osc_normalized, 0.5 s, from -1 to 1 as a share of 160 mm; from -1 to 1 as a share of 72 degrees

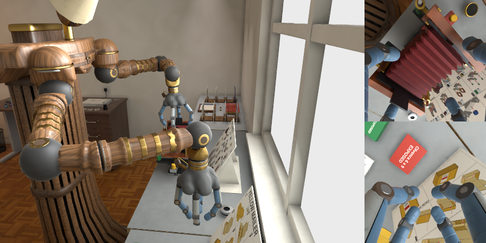R 657 -460 240, 0 0 -100, 100 -1 0, 36, tips 0 -28 179, 28 0 179, 0 28 179, -28 0 179. L 470 250 296, 6 2 -100, 1 100 2, 167, tips 0 93 179, 70 0 178, 0 -93 179, -71 0 179. Base. Camera 724 -1199 835, -14 93 -34, 99 14 -2

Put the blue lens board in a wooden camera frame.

[0.000, 0.000, 0.000, 0.000, 0.000, 0.000, 0.63, 0.000, 0.000, 0.000, 0.000, 0.000, 0.000, 0.000, 0.000, 0.000, 0.000, 0.000, 0.000, 0.000, 0.000, 0.000, 0.000, 0.000, 0.000, -0.79, 0.000, 0.030, 0.001, 0.084, 0.000, 0.001, 0.000, -0.032, 0.001, -0.084, 0.000, 0.002, 0.000, 0.000, 0.000]
